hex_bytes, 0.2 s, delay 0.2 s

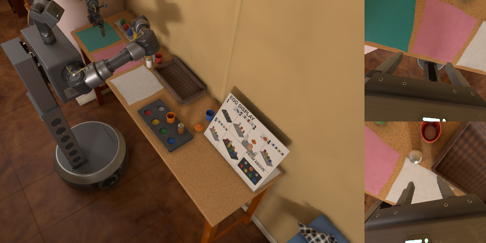R -198 1366 1439, 1 100 5, 99 0 -13, 58. L -514 1275 1605, 0 100 0, 60 0 -80, 110. Camera 1486, 1 82 58, 100 -1 0

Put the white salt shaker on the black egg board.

8E77D6930800800800798800800800800800800000
